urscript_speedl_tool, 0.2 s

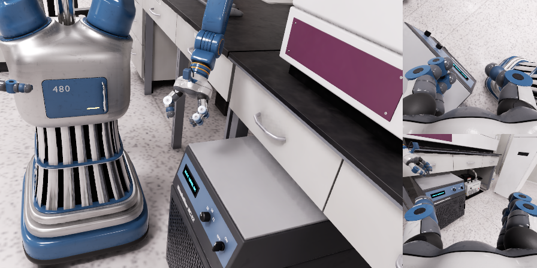R -433 416 749, 91 7 -40, -40 -4 -92, 115, tips 0 -72 116, 15 70 117, -15 70 117. L 0 477 853, -26 74 -63, -93 -2 36, 48, tips 0 36 116, 15 -35 117, -15 -35 117. Camera 1170, 5 53 85, 99 -10 0

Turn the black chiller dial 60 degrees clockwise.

speedl(in_tool([0.000, 0.000, 0.000, 0.00, 0.00, 0.00]), a=5) # right
rq_move(0) # right
set_thumb([0.000, 0.000, 0.000]) # right
set_index([0.000, 0.000, 0.000]) # right
set_middle([0.000, 0.000, 0.000]) # right
speedl(in_tool([0.026, -0.034, 0.156, -0.26, -0.49, 0.49]), a=5) # left
rq_move(164) # left
set_thumb([0.000, 0.002, 0.004]) # left
set_index([0.000, 0.001, 0.004]) # left
set_middle([0.000, 0.001, 0.004]) # left
